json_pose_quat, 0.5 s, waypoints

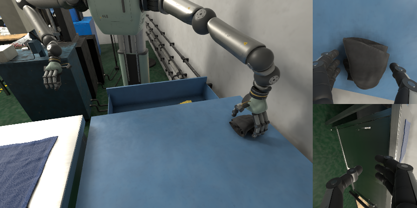R 423 -302 899, 72 26 -64, 61 21 77, 27, tips 0 -14 145, 23 31 147, 0 31 147, -23 31 147. L 517 702 869, 1 1 -100, -83 -56 -2, 114, tips 0 67 145, 23 -65 147, 0 -65 146, -23 -65 147. Base. Camera 1078 415 1378, -77 -15 -62, -18 98 -2
{"right": {"position": [0.423, -0.302, 0.899], "rotation": [0.243, 0.525, 0.739, 0.345], "gripper": 0.027, "thumb": [0.000, -0.014, 0.145], "index": [0.023, 0.031, 0.147], "middle": [0.000, 0.031, 0.147], "ring": [-0.023, 0.031, 0.147]}, "left": {"position": [0.517, 0.702, 0.869], "rotation": [0.009, -0.883, 0.469, -0.001], "gripper": 0.114, "thumb": [0.000, 0.067, 0.145], "index": [0.023, -0.065, 0.147], "middle": [0.000, -0.065, 0.146], "ring": [-0.023, -0.065, 0.147]}, "base": [0.000, 0.000, 0.000]}

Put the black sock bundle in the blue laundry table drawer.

{"right": {"position": [0.422, -0.302, 0.899], "rotation": [0.241, 0.525, 0.739, 0.345], "thumb": [0.000, -0.015, 0.145], "index": [0.023, 0.030, 0.147], "ring": [-0.023, 0.030, 0.147]}, "left": {"position": [0.517, 0.702, 0.862], "rotation": [0.010, -0.883, 0.469, -0.002], "gripper": 0.108, "thumb": [0.000, 0.062, 0.145], "index": [0.023, -0.061, 0.147], "middle": [0.000, -0.061, 0.146], "ring": [-0.023, -0.063, 0.147]}}
